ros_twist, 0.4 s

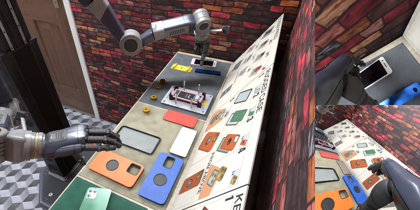R 436 -225 143, 40 36 -85, 63 57 53, 96, tips 15 -12 123, 21 106 124, 4 106 125, -13 107 122, -28 104 102. L 508 504 36, 2 -15 -99, 13 -98 15, 72, tips 15 12 123, 15 -106 124, 6 -44 74, -10 -41 66, -21 -39 60. Base. Camera 755 -508 635, -34 67 -66, 91 42 -3

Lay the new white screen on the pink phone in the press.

right_twist: {linear: {x: 0.000, y: 0.000, z: 0.000}, angular: {x: 0.00, y: 0.00, z: 0.00}}
right_gripper: {position: 0.096}
right_thumb: {thumb_x: 0.000, thumb_y: 0.000, thumb_z: 0.000}
right_index: {index_x: 0.000, index_y: 0.000, index_z: 0.000}
right_middle: {middle_x: 0.000, middle_y: 0.000, middle_z: 0.000}
right_ring: {ring_x: 0.000, ring_y: 0.000, ring_z: 0.000}
right_little: {little_x: 0.000, little_y: 0.000, little_z: 0.000}
left_twist: {linear: {x: 0.003, y: 0.041, z: -0.024}, angular: {x: 0.24, y: 0.03, z: 0.00}}
left_gripper: {position: 0.054}
left_thumb: {thumb_x: 0.000, thumb_y: -0.035, thumb_z: 0.004}
left_index: {index_x: 0.000, index_y: 0.029, index_z: 0.004}
left_middle: {middle_x: 0.000, middle_y: 0.000, middle_z: 0.000}
left_ring: {ring_x: 0.000, ring_y: 0.000, ring_z: 0.000}
left_little: {little_x: 0.000, little_y: 0.000, little_z: 0.000}
cmd_vel: {linear: {x: 0.000, y: 0.000}, angular: {z: 0.000}}
